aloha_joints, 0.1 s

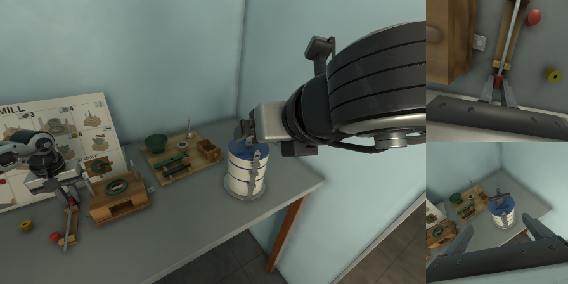R joints 100 44 -72 141 -116 103 88, 400 -130 290, 76 2 -65, 3 -100 0, 106. L joints 70 56 -78 71 -99 83 -141, 504 402 16, 0 0 -100, -41 91 0, 17. Torso joints 389. Base. Head -4 34. Camera 128 -6 461, 83 -6 -56, -7 -100 0
[1.230, 0.975, -1.362, 1.246, -1.722, 1.442, -2.456, 0.15, 1.747, 0.768, -1.258, 2.453, -2.027, 1.792, 1.529, 0.96, 0.389, 0.000, 0.000, 0.000, -0.071, 0.594]

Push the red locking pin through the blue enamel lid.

[1.241, 0.979, -1.359, 1.255, -1.720, 1.457, -2.453, 0.00, 1.747, 0.769, -1.258, 2.454, -2.027, 1.792, 1.530, 0.96, 0.389, 0.000, 0.000, 0.000, -0.072, 0.595]
